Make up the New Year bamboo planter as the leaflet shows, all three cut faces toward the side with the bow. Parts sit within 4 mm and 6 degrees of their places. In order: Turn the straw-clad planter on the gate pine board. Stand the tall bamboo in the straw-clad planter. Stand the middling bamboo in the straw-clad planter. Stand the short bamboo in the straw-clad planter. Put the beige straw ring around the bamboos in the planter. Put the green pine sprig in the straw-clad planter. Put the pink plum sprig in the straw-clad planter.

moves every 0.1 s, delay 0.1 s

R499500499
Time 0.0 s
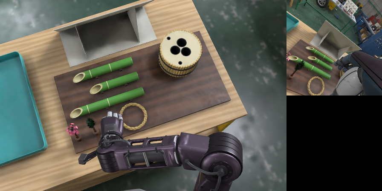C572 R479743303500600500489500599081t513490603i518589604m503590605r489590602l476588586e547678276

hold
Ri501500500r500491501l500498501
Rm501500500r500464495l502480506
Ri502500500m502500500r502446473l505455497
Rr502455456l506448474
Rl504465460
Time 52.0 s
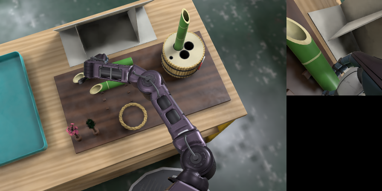C572 R463829392538592496467517593032t513517604i520561605m506561605r492534554l482533549e513759346

R501484499t502526492i498485496m499486495l501500498e503488506
R503474499499501502500r500500498l501500498
R508468498499502506500r500500498
R515467497498503511500r500500498l500500498
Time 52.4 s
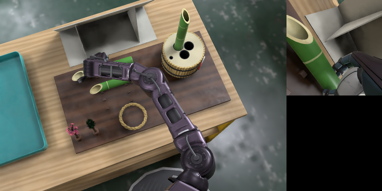C572 R464822392536593495468517593030t513517604i519560605m505560605r492534552l483533547e518753350

R523467497496505515500
R528468496495506518500t502527491m500488496r500500498l500500498
R530468494495507519500
R532469492496508518500
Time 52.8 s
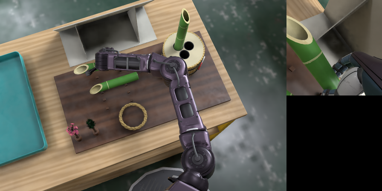C572 R472810390515598490470515594030t513517604i519560605m505560605r492534549l482533545e540747356

R534468491496509518500r500501499l500501499
R535468490496510517500
R537467489496510518500
R537468489496511517500r499501499l500501499
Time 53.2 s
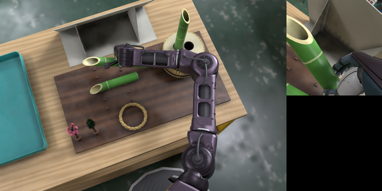C572 R487796386486598484480513597030t512518604i519560605m505560605r492535548l482534544e564741354

R538469489497512517500
R538469490497512516500
R539470491498512516500
R540471492498512516500e551490469
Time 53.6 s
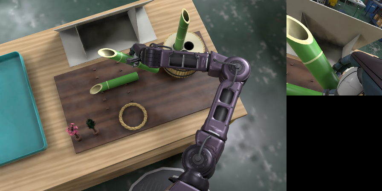C572 R499785383465592485492513599030t512518604i519560605m505560605r491535548l482535543e585735345

R541474492498512516500e548494465
R543476494499512516500e547496460
R543478495501512516500e543498457
R544481498502512516500e539504455
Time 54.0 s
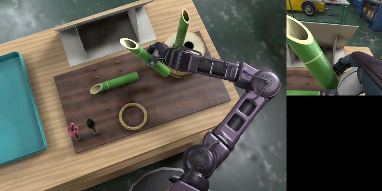C572 R516775381443582492506514599030t512518604i519560605m505560605r491535547l482535543e603734330

R544486501503511517500e534508454
R542491505505510517500
R540495509506509516500
R537498514507509516500
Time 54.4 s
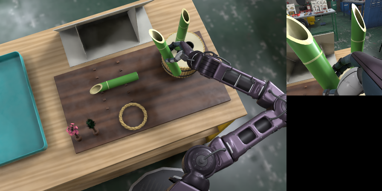C572 R533769382425566506518511598030t512518604i519560605m505560605r491535547l482535543e615738312

R533502519509508516500
R528505522509507516500
R522506522509505514500
R517506520508504512500
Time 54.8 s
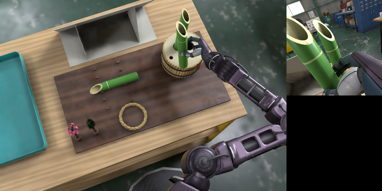C572 R545769390414547521526505596030t512518604i519560605m505560605r491535547l482535543e618746305

R512505516506503509500
R508503510504503506500
hold
hold
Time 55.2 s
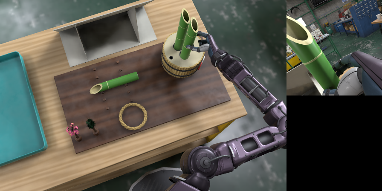C572 R550771396410534528530500596030t512518604i519560605m505560605r491535547l482535543e617751304

hold
hold
hold
R497500500
hold
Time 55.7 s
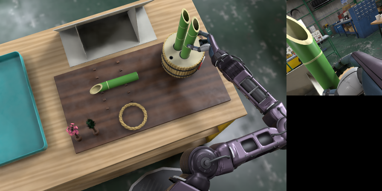C572 R550771396410534528530500595030t512518604i519560605m505560605r491535547l482535543e617752304

R497500500
hold
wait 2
R498501501500499499500
R498502503500498499500
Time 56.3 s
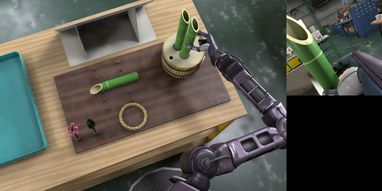C572 R550771396410534528530500595030t512518604i519560605m505560605r491535547l482535543e617751305

R499503504500498499500
R499504504500498499500
R499504504499498498500
R498504503
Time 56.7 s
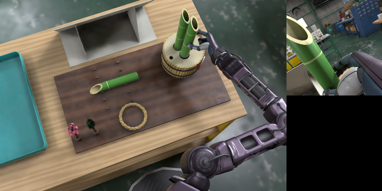C572 R550772398410536525527500596030t512518604i519560605m505560605r491535547l482535543e616745308

R498504501
R498505499
R499505499
R499505499
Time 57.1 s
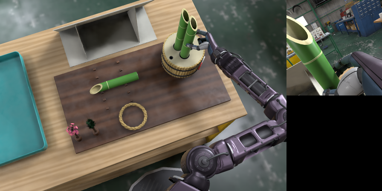C572 R550775399410537524526501596030t512518604i519560605m505560605r491535547l482535543e616745309

R498505499
R498504499
hold
hold
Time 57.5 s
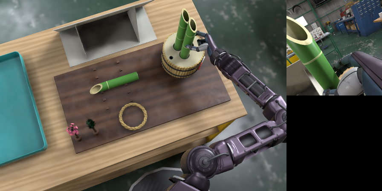C572 R550776399410537524526501596030t512518604i519560605m505560605r491535547l482535543e616747309

hold
R499506500
R499513500
R498520500
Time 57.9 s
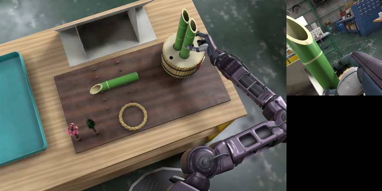C572 R550779399410537524526501596030t512518604i519560605m505560605r491535547l482535543e616748309

R498525499
R498524499m500489496r500501499
R498520499
R499514499500500500500
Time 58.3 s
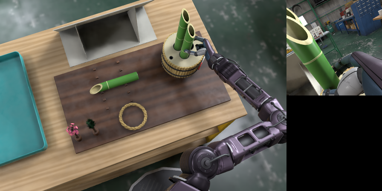C572 R550788399410537524526501596030t512518604i519560605m505560605r491536547l482535543e614754310

R499508499t501521495i499490498m500491498
R499504500t500507499i500496500m500497500
Rt500499500i500501500m500501500
Rt501497500i500503500m500503500
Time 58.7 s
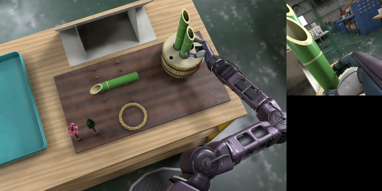C572 R550791399410536524526501596033t512516605i519561606m505561605r491536547l482535543e614755310

R498499499t501495500i500505500m500505500
Rt501494500i500507500m500507500r500500503l500500502
Rt500496500i500504500m500504500r500499503l500499503
Rt500499500r500498506l500498505
R501500499r500499503l500499503
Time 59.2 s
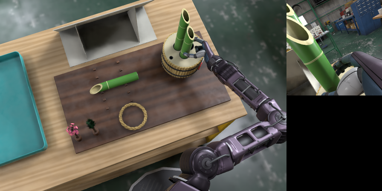C572 R550791399410536524526501597044t512511604i519567606m505568605r491535549l482534545e614755310

R508498497
R516496494r500500502l501500501
R523495489500500499500l501500501
R525495485500499498500
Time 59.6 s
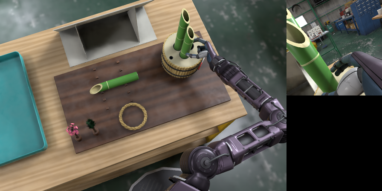C572 R556790397410537524526501596044t512511604i519567605m505568605r492534553l482533548e616747309

R516498476498496493500r500500502l500500501
R505502468496494487500l500500501
R494505464496492484500l500500502
R486505465496491484500
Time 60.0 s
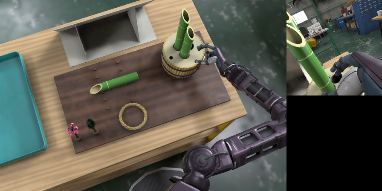C572 R560790387414548518521501598044t512511604i519567605m505567605r492534555l482533549e619736304

R477506470496489484500
R469506475497488484500
R460507480497488484500
R454507485498488485500
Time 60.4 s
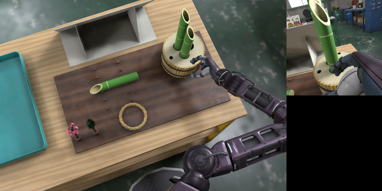C572 R551793375425566504507503600044t512511604i519567605m505567605r492534555l482533550e618735304

R449508490499488485500
R446510494499488484500
R445511497499489483500
R447511499499490483500
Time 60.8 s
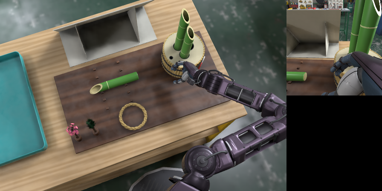C572 R532797371442581491492505600044t512511604i519567605m505567605r492534555l482533550e611740319

R449511500499491483500
R450512502499491482500
R451512504499492482500
R453511505499492482500
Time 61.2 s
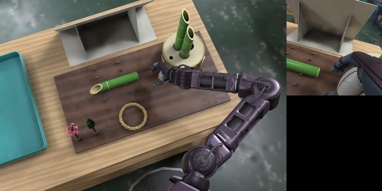C572 R512803372465592483481510598044t512511604i519567605m505567605r492534555l482533550e592740341

R454510505499492482500
R454510505499492482500
R453510505500492482500
R455510505500492482500
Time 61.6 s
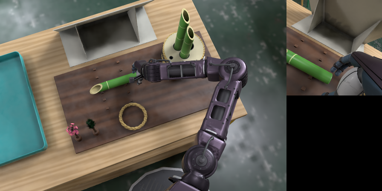C572 R495807374490597479473518595044t512511604i519567605m505567605r492534555l482533550e567740353

R456509504500492482500e431500512
R459508504500493483500
R461507504500493482500
R464509503500493482500
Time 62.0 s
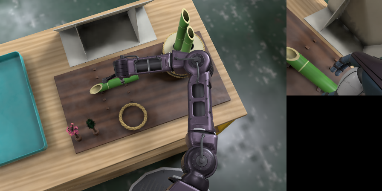C572 R479811377517596478469526591044t512511604i519567605m505567605r492534555l482533550e540741356

R468508502500494484500e441501489
R474507501501495487500e450499487
R482504501501497491500
R488503501501497493500
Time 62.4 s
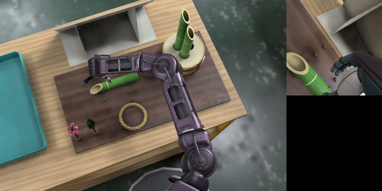C572 R467815378538590480468534589044t512511604i519567605m505567605r492534555l482533550e519741352

R494501500
hold
hold
hold
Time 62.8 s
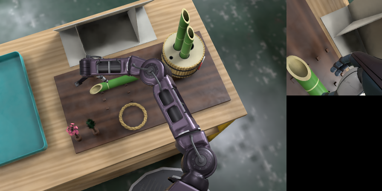C572 R465815378543588481468535588044t512511604i519567605m505567605r492534555l482533550e515742350

hold
R501499499
R502498499
hold
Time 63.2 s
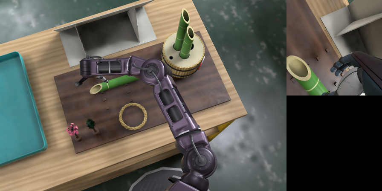C572 R465815378543588481468535588044t512511604i519567605m505567605r492534555l482533550e516742351

R502499499
hold
hold
hold
R504508496
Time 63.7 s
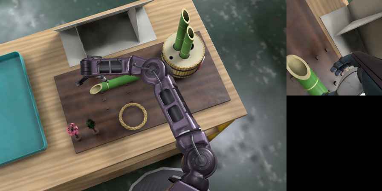C572 R466815378543588481468535588044t512511604i519567605m505567605r492534555l482533550e516742351

R508516494501501500500
R511522493
R511523493
R510521494
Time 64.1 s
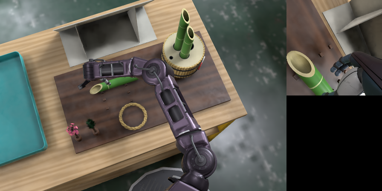C572 R469822376543588481469534589044t512511604i519567605m505567605r492534555l482533550e518745351

R509517495t500501500m500499500
R506510497t501507499i500497499m500496499l500500499
R504506497t500501500i500499500m500499500l501500500
Rt500508499i500496500m500496499r500500499l500500499
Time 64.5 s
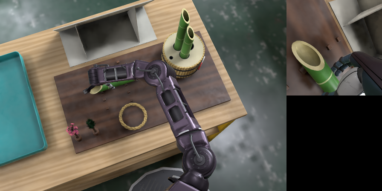C572 R472828375543588481469534589039t513514604i519566605m505565605r492534555l482533550e519748351

Rt500498500i501500500m500500501r500499500l501500500
hold
Rt500503500i500495500m500496500
Rt500504500i500496500m500494499
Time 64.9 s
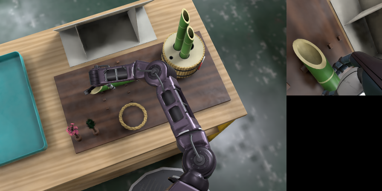C572 R472829375543588481469534589037t513515604i520564605m505564606r492533555l483533550e519748351

Ri500496500
Ri500499500m500498500
Rt501513497i499494499m500494498r500501498l500500499
Rt502523494i499489498m500489497r500500497l500500498
R500494499t502526492i499487497m500487495
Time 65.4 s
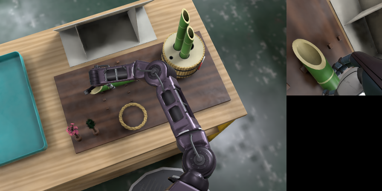C572 R472829375543588481469534589031t513518604i520561605m505562605r492534554l482533549e519748351

R500486499t502526492i499486496m499486495r500500498l500500498
R501477499499500501500m499486495r500500498l501500498e509484504
R502472497498500504500r500500498
R503471497495502507500i498487497r500500498l500500498
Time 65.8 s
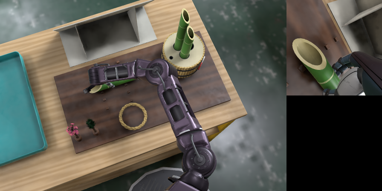C572 R472823375542589480468534588030t513518604i520560605m505561605r492534552l483533547e523743353

R505474495492503511500
R506476494490503513500t503527491r500500498l500500498
R507476493489503515500
R507475492489504515500
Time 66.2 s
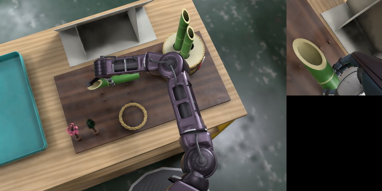C572 R473813373527591470466538586030t513518604i520560605m505561605r492533550l482533545e535739356

R507474491489504514500r500501499l500501499
R507473490489505513500
R508472489488505513500
R508472489488506513500
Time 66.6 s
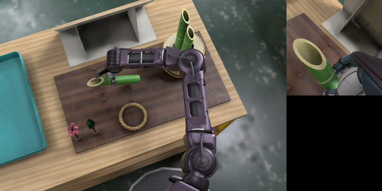C572 R475803369506589455463544582030t513518604i520561605m505561605r492534548l482534544e548738356

R508471489488505513500r500501499l500501499
R507473490489505512500
R507477491491504509500
R505484493493503506500
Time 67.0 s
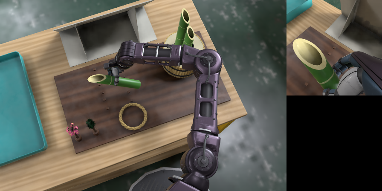C572 R478791365488581442460550577030t513518604i520561605m505561605r492535548l482535543e559737355

Rr499501499
R500498498499501501500
hold
R500499499500500500500
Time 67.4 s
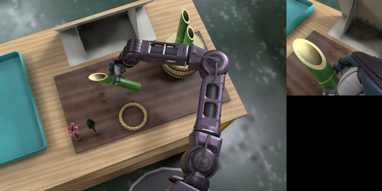C572 R478788363483577439460551576030t513518604i520561605m505561605r491536547l482535543e561737355

R500499499
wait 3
R500500499
hold
R499500499
